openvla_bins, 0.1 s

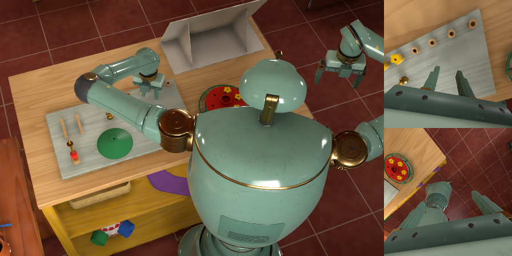R 458 -146 1562, -2 54 84, 99 11 -5, 110. L -161 -128 1897, -2 53 85, 96 23 -12, 40. Camera 2393, 2 -54 -84

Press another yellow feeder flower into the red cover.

128 128 128 128 128 128 255 110 126 129 128 127 129 99
